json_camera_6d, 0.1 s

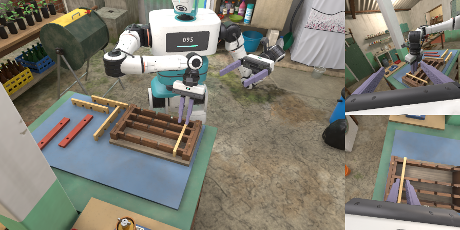R 49 24 1005, -13 91 39, -95 -23 22, 21. L 254 -155 951, -82 47 -32, -53 -43 73, 128. Base. Camera 1701, 2 -73 -68
{"right": {"position": [0.049, 0.024, 1.005], "rotation": [-0.295, 0.339, -0.894, -0.946, -0.234, 0.223], "gripper": 0.021}, "left": {"position": [0.254, -0.155, 0.951], "rotation": [-0.203, -0.772, -0.602, -0.531, -0.429, 0.730], "gripper": 0.128}, "base": [0.000, 0.000, 0.000]}

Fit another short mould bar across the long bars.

{"right": {"position": [0.050, 0.023, 1.005], "rotation": [-0.295, 0.340, -0.893, -0.946, -0.236, 0.222], "gripper": 0.021}, "left": {"position": [0.254, -0.155, 0.951], "rotation": [-0.203, -0.772, -0.602, -0.531, -0.430, 0.730], "gripper": 0.128}, "base": [0.000, 0.000, 0.000]}
